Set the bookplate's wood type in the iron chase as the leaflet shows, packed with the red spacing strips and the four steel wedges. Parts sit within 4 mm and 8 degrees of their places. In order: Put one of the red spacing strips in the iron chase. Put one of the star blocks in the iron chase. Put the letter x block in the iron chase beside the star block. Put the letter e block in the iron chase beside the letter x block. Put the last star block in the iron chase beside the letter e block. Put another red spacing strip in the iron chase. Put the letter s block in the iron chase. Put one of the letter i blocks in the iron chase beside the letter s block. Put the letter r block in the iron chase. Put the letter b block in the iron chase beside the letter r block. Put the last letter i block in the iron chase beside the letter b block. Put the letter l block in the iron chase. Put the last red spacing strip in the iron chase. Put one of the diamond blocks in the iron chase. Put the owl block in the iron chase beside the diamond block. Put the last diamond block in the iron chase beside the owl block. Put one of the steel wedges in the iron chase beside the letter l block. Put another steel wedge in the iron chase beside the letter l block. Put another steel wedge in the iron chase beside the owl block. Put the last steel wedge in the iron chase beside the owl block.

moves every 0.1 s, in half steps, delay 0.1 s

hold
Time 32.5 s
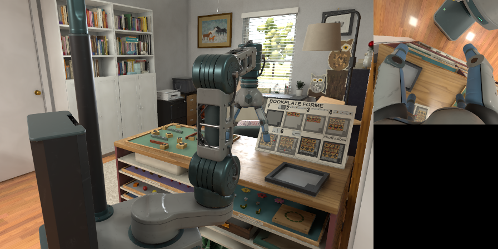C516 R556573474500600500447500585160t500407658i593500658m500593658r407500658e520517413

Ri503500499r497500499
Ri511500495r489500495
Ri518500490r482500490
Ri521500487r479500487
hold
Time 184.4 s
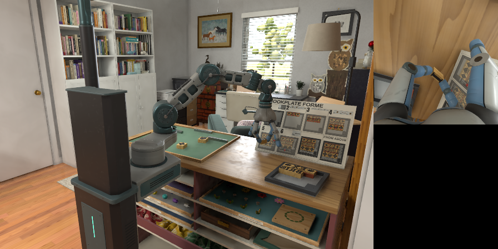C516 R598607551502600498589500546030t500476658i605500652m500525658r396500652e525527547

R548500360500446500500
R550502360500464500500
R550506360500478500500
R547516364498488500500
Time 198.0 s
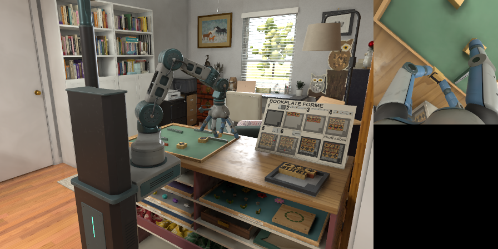C516 R546607579501600506558495581030t500476658i605500652m500525658r394500652e485510551

R590500389500504500500e562516467
R590500389
R590500389498504498500
R590500391
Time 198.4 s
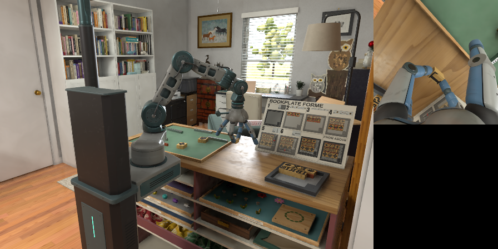C516 R565607555501600506559495580030t500476658i605500652m500525658r394500652e499513544

R588500391500504500500
R588500391500504500500
R590500389500504498500
R590500391500504498500
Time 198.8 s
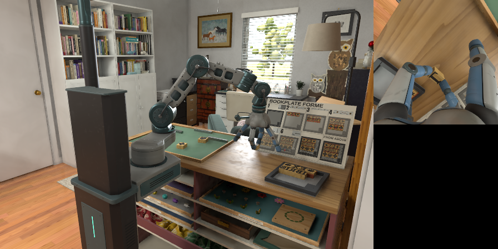C516 R584607532500600506562495579030t500476658i605500652m500525658r394500652e516518534

R590502391
R590506391500504498500e582550430
R586516392
R582526396500504498500
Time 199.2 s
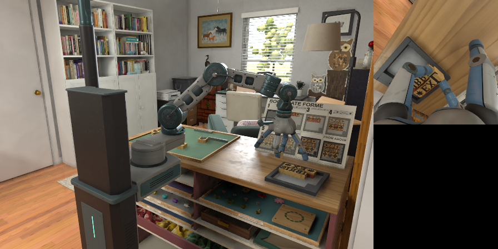C516 R604607508501600506563495577030t500476658i605500652m500525658r394500652e535526520

R573532410
R558534429
R539528454498502498500
R523520473
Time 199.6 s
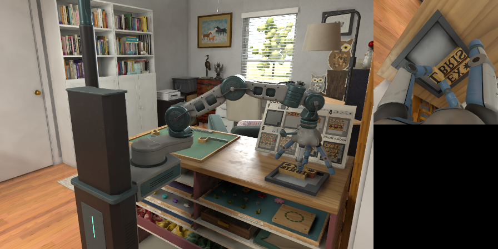C516 R619614489500600506565495576030t500476658i605500652m500525658r394500652e550538505

R513510491
R504502498500500498500
hold
hold
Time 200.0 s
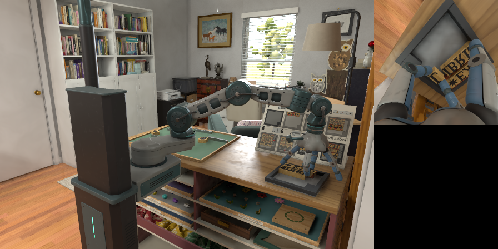C516 R623616485501600506565495576030t500476658i605500652m500525658r394500652e553541502

hold
R500500500
R500508498
R500524498t500505498i501500499
R500532498i502500498m500492497r499500499
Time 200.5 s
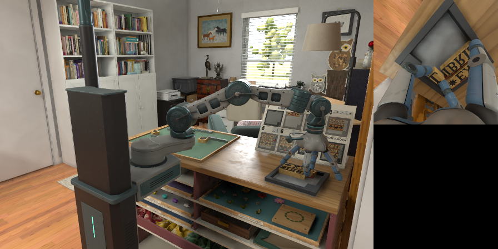C516 R622617485501600506565495576030t500476658i605500652m500525658r394500652e553541502

R498530500t500504499i503500498r498500499
R498520502i503500498r497500498
R496512504i503500498r497500498
R496506504i503500498
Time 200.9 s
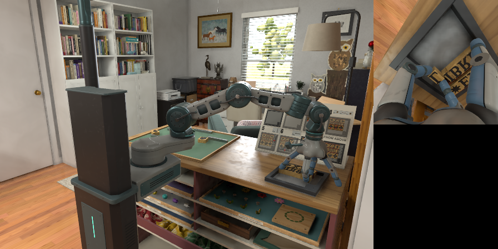C516 R622623485501600506565495576030t500476658i607500651m500525658r393500651e554543502

Rm500493497r498500499
hold
Ri501500499
R500500500r499500499
